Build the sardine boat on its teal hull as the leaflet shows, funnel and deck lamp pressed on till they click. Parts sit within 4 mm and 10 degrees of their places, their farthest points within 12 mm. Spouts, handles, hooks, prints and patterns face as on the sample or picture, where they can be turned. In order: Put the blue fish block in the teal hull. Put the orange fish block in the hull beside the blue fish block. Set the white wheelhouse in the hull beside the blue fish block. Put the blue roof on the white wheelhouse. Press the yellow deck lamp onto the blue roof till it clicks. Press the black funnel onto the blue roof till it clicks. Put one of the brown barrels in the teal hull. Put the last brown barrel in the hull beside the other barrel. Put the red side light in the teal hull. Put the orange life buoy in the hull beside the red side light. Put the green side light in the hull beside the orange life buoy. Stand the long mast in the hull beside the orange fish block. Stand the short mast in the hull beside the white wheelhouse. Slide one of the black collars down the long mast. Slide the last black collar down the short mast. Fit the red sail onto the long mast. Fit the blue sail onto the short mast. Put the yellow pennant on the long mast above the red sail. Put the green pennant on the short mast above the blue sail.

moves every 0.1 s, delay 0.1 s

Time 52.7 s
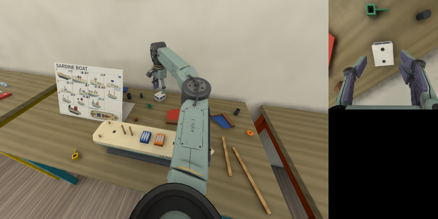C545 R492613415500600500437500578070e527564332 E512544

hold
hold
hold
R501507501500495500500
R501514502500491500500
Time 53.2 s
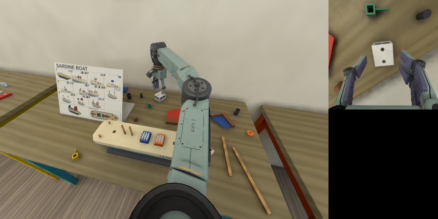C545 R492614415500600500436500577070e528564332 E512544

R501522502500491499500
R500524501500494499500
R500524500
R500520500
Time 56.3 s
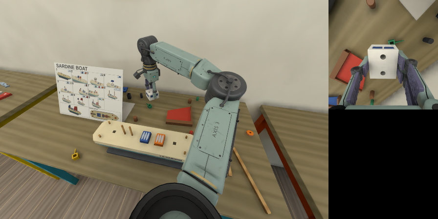C545 R482600384501600501455500589051e545554323 E512544

R481477445498521501500
R481477446499520501500
R481477445499520500500e506484488
R480477444498520500500e504490492
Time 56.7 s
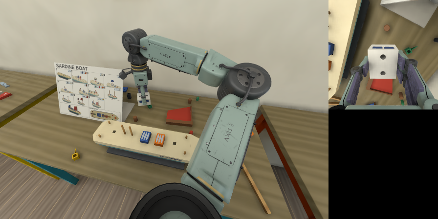C545 R474590361500600501483499599051e551545316 E512544

R480479444498519501500e502490493
R480481443499517501500e499494497
R481485446499514500500e497493498
R484494454498510500500e496496501
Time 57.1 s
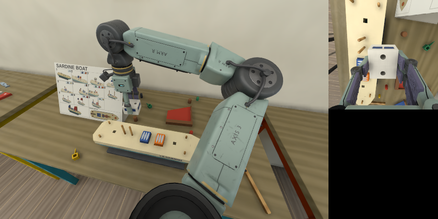C545 R466582337499600501510499600051e552541313 E512544

R487502463498507501500e495506507
R492511477499505501500e498513509
R496516491
R498512498
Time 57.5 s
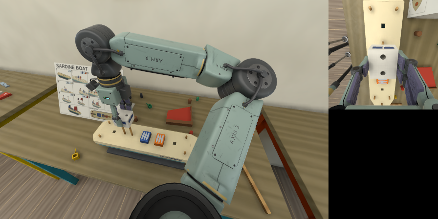C545 R462585323499600500519501598051e551543315 E512544

hold
hold
R500505501
R500510501
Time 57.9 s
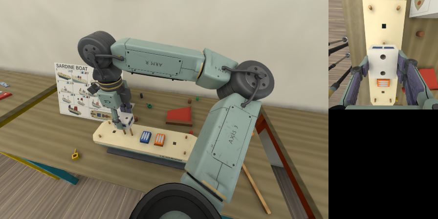C545 R462586323499600500519501598051e551543315 E512544

R500513501500501501500
R500512501
R500507500500500500500
hold
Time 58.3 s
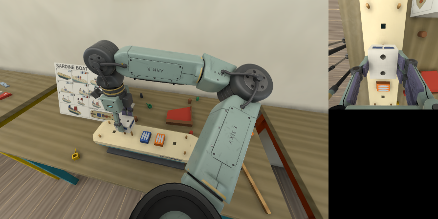C545 R462591324498600499520501598051e552545316 E512544

hold
hold
R500507500
R500515500
R500523500
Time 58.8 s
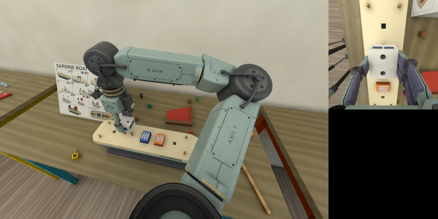C545 R462592324498600499520501598051e552546316 E512544

R500526500
R500522500
R500515500
R500508500
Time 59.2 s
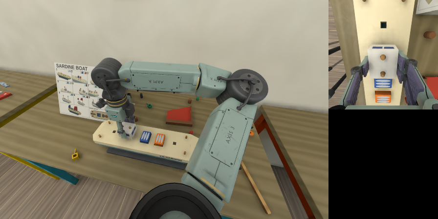C545 R462602324498600499520501598051e553550317 E512544

hold
hold
R500501500500500500511
hold
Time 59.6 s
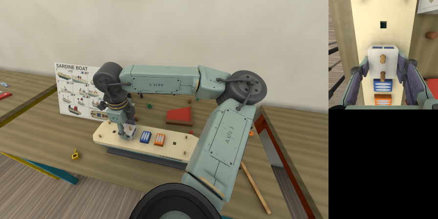C545 R462604324498600500520501598051e553551317 E512544

hold
hold
hold
hold
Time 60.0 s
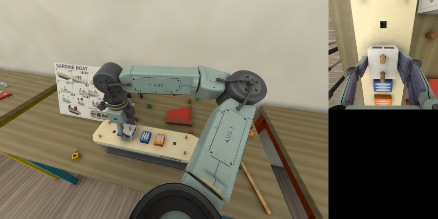C545 R462605324498600500520501598062e553551317 E512544

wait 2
R500490500
R501478501500499500500
R501469501500492500500
R500465500500484500500
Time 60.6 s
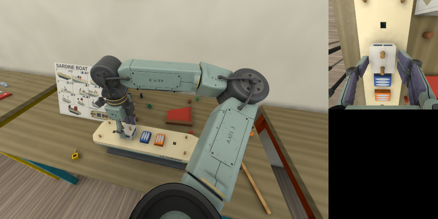C545 R462598324498600500518501598062e553549317 E512544

R500467500500476500500
R500472500500472500500
R500475500500470500500
R500477500500469499500
